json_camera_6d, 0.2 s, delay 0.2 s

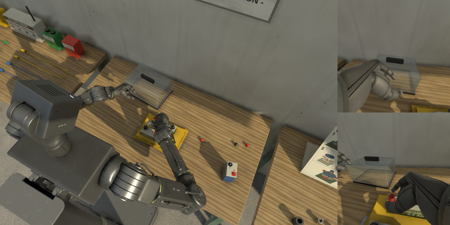R -71 33 1232, -55 1 83, 59 -70 40, 16, tips 13 20 104, 13 59 105, 6 37 62, -8 34 55, -18 33 50. L -188 -94 1237, 69 43 58, -11 86 -50, 16, tips 13 -19 105, 13 -59 106, 5 -37 62, -8 -34 55, -18 -33 50. Base. Camera 1187, 0 -50 -86
{"right": {"position": [-0.071, 0.033, 1.232], "rotation": [-0.583, -0.718, -0.380, 0.593, -0.696, 0.404], "gripper": 0.016, "thumb": [0.013, 0.020, 0.104], "index": [0.013, 0.059, 0.105], "middle": [0.006, 0.037, 0.062], "ring": [-0.008, 0.034, 0.055], "little": [-0.018, 0.033, 0.050]}, "left": {"position": [-0.188, -0.094, 1.237], "rotation": [0.715, -0.284, -0.639, -0.110, 0.857, -0.504], "gripper": 0.016, "thumb": [0.013, -0.019, 0.105], "index": [0.013, -0.059, 0.106], "middle": [0.005, -0.037, 0.062], "ring": [-0.008, -0.034, 0.055], "little": [-0.018, -0.033, 0.050]}, "base": [0.000, 0.000, 0.000]}

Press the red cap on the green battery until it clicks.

{"right": {"position": [-0.077, 0.042, 1.234], "rotation": [-0.583, -0.717, -0.382, 0.592, -0.697, 0.405], "gripper": 0.016, "thumb": [0.013, 0.019, 0.104], "index": [0.013, 0.059, 0.105], "middle": [0.006, 0.037, 0.063], "ring": [-0.008, 0.033, 0.056], "little": [-0.018, 0.033, 0.050]}, "left": {"position": [-0.188, -0.094, 1.237], "rotation": [0.716, -0.283, -0.639, -0.110, 0.857, -0.503], "gripper": 0.016, "thumb": [0.013, -0.020, 0.105], "index": [0.013, -0.059, 0.106], "middle": [0.005, -0.037, 0.061], "ring": [-0.008, -0.034, 0.055], "little": [-0.017, -0.033, 0.050]}, "base": [0.000, 0.000, 0.000]}
